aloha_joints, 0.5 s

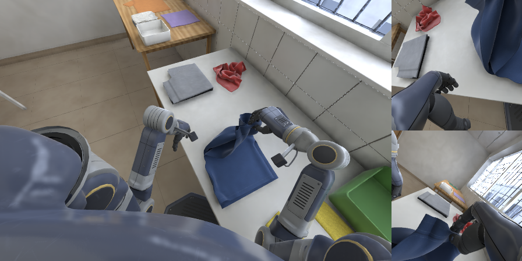R joints 20 5 -12 123 49 -77 -39, 447 -94 985, 37 35 -86, 62 59 51, 1, tips 16 34 123, 21 49 125, 8 50 126, -13 47 122, -28 49 109. L joints -14 0 9 125 2 -103 -5, 348 164 865, -25 5 -97, -95 19 26, 73, tips 15 -3 125, 21 -90 125, 4 -91 125, -13 -91 122, -28 -92 108. Torso joints 584. Base. Head 17 59. Camera 97 20 1430, 49 15 -86, 29 -96 0
[-0.246, 0.008, 0.151, 2.185, 0.034, -1.804, -0.084, 0.76, 0.015, -0.003, 0.125, 0.021, -0.090, 0.125, 0.004, -0.091, 0.125, -0.013, -0.091, 0.122, -0.028, -0.092, 0.108, 0.349, 0.090, -0.208, 2.149, 0.849, -1.339, -0.676, 0.01, 0.016, 0.034, 0.123, 0.021, 0.049, 0.125, 0.008, 0.050, 0.126, -0.013, 0.047, 0.122, -0.028, 0.049, 0.109, 0.584, 0.000, 0.000, 0.000, 0.295, 1.028]

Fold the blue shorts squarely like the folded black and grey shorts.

[-0.246, 0.008, 0.150, 2.184, 0.034, -1.804, -0.084, 0.76, 0.015, -0.003, 0.125, 0.021, -0.091, 0.125, 0.004, -0.091, 0.125, -0.012, -0.092, 0.122, -0.028, -0.093, 0.108, 0.545, -0.197, 0.005, 2.173, 1.239, -1.434, -1.114, 0.00, 0.019, 0.065, 0.110, 0.019, 0.030, 0.116, 0.005, 0.039, 0.120, -0.013, 0.047, 0.122, -0.028, 0.049, 0.109, 0.584, 0.000, 0.000, 0.000, 0.295, 1.028]
